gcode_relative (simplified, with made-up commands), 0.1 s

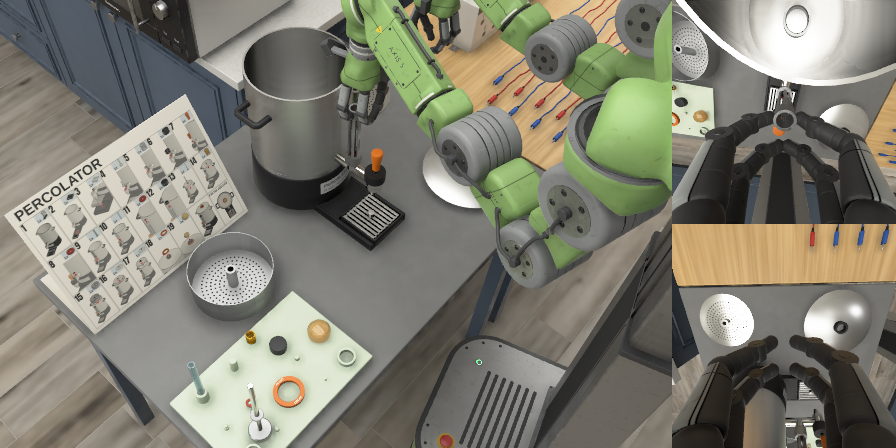R 494 -370 270, 0 0 -100, -97 26 0, 12, tips 19 -14 146, 18 14 147, -18 14 147, -18 -14 146. L 515 -65 315, 0 0 -100, -11 -99 0, 20, tips 19 18 146, 18 -17 146, -18 -6 146, -18 5 146. Base. Camera 137 813 1256, 26 -53 -81, -89 -45 1

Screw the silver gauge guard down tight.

T2 G91 G1 X0.2 Y0.4 Z0.0 A0.1 B-0.2 C-1.0 S3.1
T2 M100 (thumb) 0.0 -2.0 -1.2
T2 M100 (index) 0.0 2.5 -1.8
T2 M100 (middle) 0.0 2.2 -1.9
T2 M100 (ring) 0.0 -2.3 -1.8
